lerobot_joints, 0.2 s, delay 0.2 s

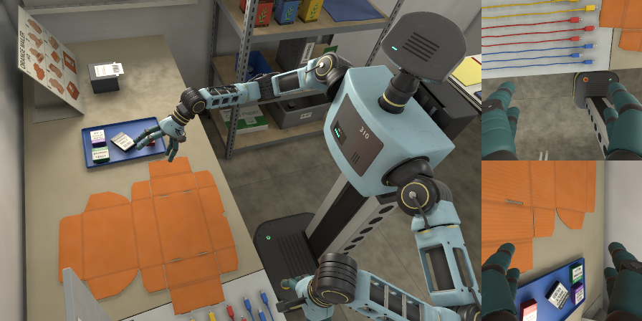R joints 28 37 -23 88 45 -58 12, 641 -272 895, 66 23 -72, 74 0 68, 112, tips 19 -66 131, 19 66 131, -19 66 131, -19 -66 131. L joints 29 75 -16 119 -94 109 -56, 388 360 1016, 0 0 -100, 0 -100 0, 112, tips 19 66 131, 19 -66 131, -19 -66 131, -19 66 131. Torso joints 707. Base. Camera 677 474 1794, -28 -56 -78, -95 29 13
{"right_j1.pos": 28.5, "right_j2.pos": 37.1, "right_j3.pos": -22.7, "right_j4.pos": 88.1, "right_j5.pos": 45.4, "right_j6.pos": -58.0, "right_j7.pos": 11.5, "right_grip.pos": 100, "right_thumb_x.pos": 18.6, "right_thumb_y.pos": -66.0, "right_thumb_z.pos": 131.1, "right_index_x.pos": 18.6, "right_index_y.pos": 65.9, "right_index_z.pos": 131.1, "right_middle_x.pos": -18.6, "right_middle_y.pos": 66.0, "right_middle_z.pos": 131.1, "right_ring_x.pos": -18.6, "right_ring_y.pos": -66.0, "right_ring_z.pos": 131.1, "left_j1.pos": 29.4, "left_j2.pos": 75.3, "left_j3.pos": -15.6, "left_j4.pos": 119.2, "left_j5.pos": -94.3, "left_j6.pos": 108.7, "left_j7.pos": -55.8, "left_grip.pos": 100, "left_thumb_x.pos": 18.6, "left_thumb_y.pos": 66.1, "left_thumb_z.pos": 131.0, "left_index_x.pos": 18.6, "left_index_y.pos": -66.1, "left_index_z.pos": 131.0, "left_middle_x.pos": -18.6, "left_middle_y.pos": -66.1, "left_middle_z.pos": 131.0, "left_ring_x.pos": -18.6, "left_ring_y.pos": 66.1, "left_ring_z.pos": 131.0, "t1.pos": 707.1, "forward.pos": 0.0, "left.pos": 0.0, "turn_left.pos": 0.0}

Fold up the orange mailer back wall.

{"right_j1.pos": 26.9, "right_j2.pos": 37.5, "right_j3.pos": -20.1, "right_j4.pos": 87.6, "right_j5.pos": 48.5, "right_j6.pos": -62.1, "right_j7.pos": 8.5, "right_grip.pos": 100, "right_thumb_x.pos": 18.6, "right_thumb_y.pos": -65.8, "right_thumb_z.pos": 131.2, "right_index_x.pos": 18.6, "right_index_y.pos": 65.7, "right_index_z.pos": 131.2, "right_middle_x.pos": -18.6, "right_middle_y.pos": 65.7, "right_middle_z.pos": 131.2, "right_ring_x.pos": -18.6, "right_ring_y.pos": -65.7, "right_ring_z.pos": 131.2, "left_j1.pos": 29.5, "left_j2.pos": 75.3, "left_j3.pos": -15.7, "left_j4.pos": 119.3, "left_j5.pos": -94.4, "left_j6.pos": 108.8, "left_j7.pos": -55.7, "left_grip.pos": 100, "left_thumb_x.pos": 18.6, "left_thumb_y.pos": 66.1, "left_thumb_z.pos": 131.0, "left_index_x.pos": 18.6, "left_index_y.pos": -66.1, "left_index_z.pos": 131.0, "left_middle_x.pos": -18.6, "left_middle_y.pos": -66.1, "left_middle_z.pos": 131.0, "left_ring_x.pos": -18.6, "left_ring_y.pos": 66.1, "left_ring_z.pos": 131.0, "t1.pos": 706.9, "forward.pos": 0.0, "left.pos": -0.1, "turn_left.pos": 0.0}
